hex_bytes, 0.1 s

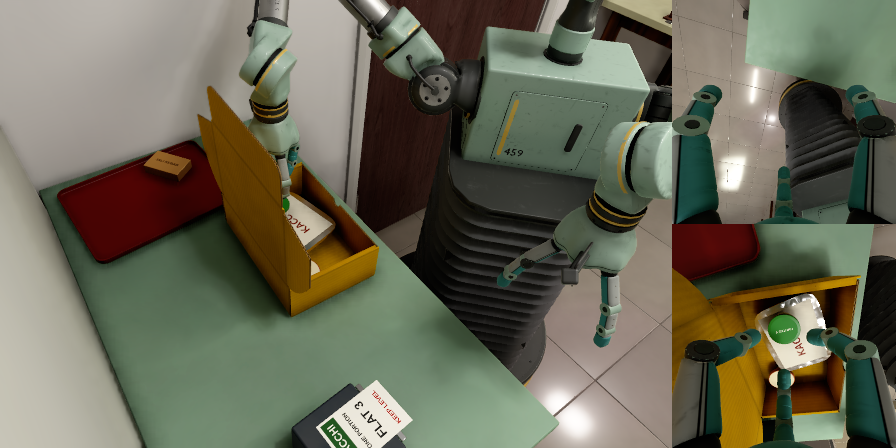R -90 640 715, 0 100 0, 100 0 -9, 60, tips 0 -38 147, 33 19 147, -33 19 147. L 349 561 416, 0 100 0, -98 0 19, 142, tips 0 82 147, 71 -41 147, -71 -41 147. Base. Camera 768, 3 73 69, 100 -4 0

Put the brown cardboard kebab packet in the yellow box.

88D7DF80B80080077372480079A80085A8338007A68338008057FF802800800800000800800800800800800800800800800800800
